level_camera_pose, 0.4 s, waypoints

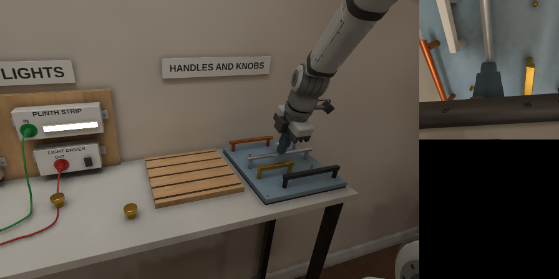R 221 344 664, -9 96 26, 31 28 -91, 0. Camera 412, 1 43 90, 100 -3 0
R555586416491596526531528409000

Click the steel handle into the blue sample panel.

R555586416491596525531527409000
